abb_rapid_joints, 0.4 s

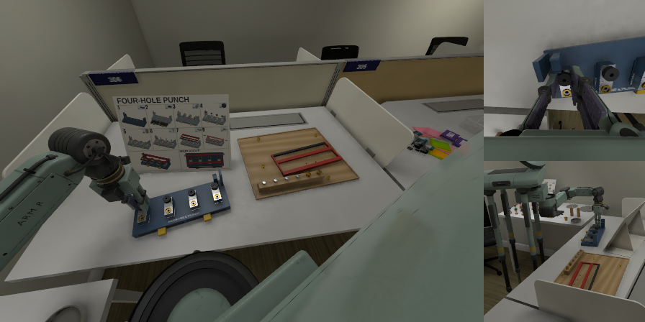R joints -78 93 77 125 -100 -99 153, 598 105 75, 0 0 -100, -36 -93 0, 22. Torso joints 564. Base. Head -32 48. Camera 223 -42 542, 57 -36 -74, -53 -85 0
MoveAbsJ [-78.0,92.7,77.0,124.9,-99.5,-99.2,153.3], vmax, fine, tool0;
g_MoveTo 22.3;
Set_torso [564.3];
Set_base [0.0,0.0,0.0];
Set_head [-32.1,48.0];

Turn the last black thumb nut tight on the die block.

MoveAbsJ [-77.9,92.7,77.0,124.7,-99.5,-99.2,153.8], vmax, fine, tool0;
g_MoveTo 37.5;
Set_base [0.1,0.0,0.0];
